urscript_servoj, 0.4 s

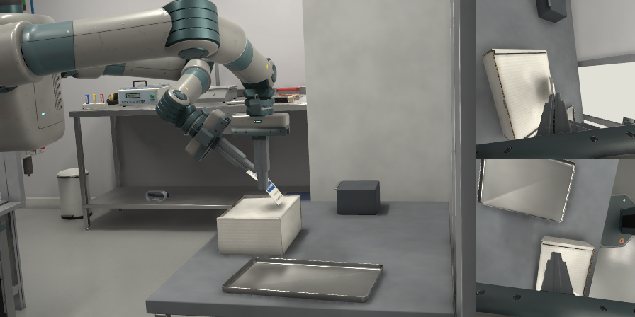R joints 97 7 -111 87 99 -71 -2, 605 39 1019, -1 0 -100, -98 21 1, 0. L joints 81 44 -111 139 14 -79 7, 574 146 1034, 75 -16 -64, 63 -13 77, 0. Torso joints 832. Base. Camera 687 -1629 1366, -8 98 -17, 100 7 -6
servoj([1.6907, 0.1302, -1.9350, 1.5116, 1.7269, -1.2339, -0.0303]) # right
rq_move(255) # right
servoj([1.4219, 0.7630, -1.9295, 2.4174, 0.2509, -1.3870, 0.1289]) # left
rq_move(255) # left
set_torso([0.832])
set_base([0.000, 0.000, 0.0000])

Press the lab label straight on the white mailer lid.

servoj([1.6212, -0.0221, -1.9240, 1.3069, 1.7189, -1.2364, -0.0671]) # right
servoj([1.3391, 0.7647, -1.9655, 2.4152, 0.1398, -1.4008, 0.1521]) # left
rq_move(254) # left
set_base([0.000, 0.000, -0.0002])
